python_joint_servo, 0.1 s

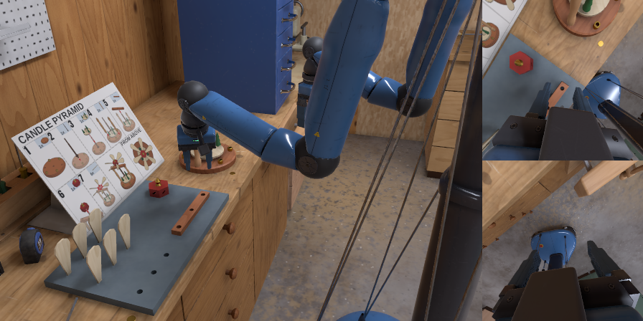R joints -6 1 113 0 -114 6, 426 -177 132, 0 0 -100, 0 -100 0, 94. L joints 13 4 107 13 -100 -50, 494 255 127, 23 -18 -96, -65 -76 -1, 46. Torso joints 836. Base. Camera -293 913 692, 60 -63 -48, -73 -68 -3
right.servo_j([-0.111, 0.017, 1.979, 0.001, -1.996, 0.111])
right.gripper.move(0.094)
left.servo_j([0.218, 0.069, 1.870, 0.234, -1.744, -0.869])
left.gripper.move(0.046)
torso.move(0.836)
base.move(0.000, 0.000, 0.000)

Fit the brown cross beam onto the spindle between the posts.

left.servo_j([0.298, 0.064, 1.831, 0.255, -1.765, -1.095])
